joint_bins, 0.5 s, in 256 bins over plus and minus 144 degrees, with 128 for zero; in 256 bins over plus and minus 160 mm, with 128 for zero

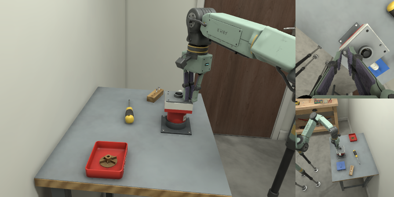R joints -53 111 71 120 62 95 -107, 592 -86 142, 0 0 -100, 57 -82 0, 15. Torso joints 584. Base. Camera 820 630 473, -10 -90 -43, -100 9 4

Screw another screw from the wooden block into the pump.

128 130 130 128 128 126 78 17 128 128 128 128
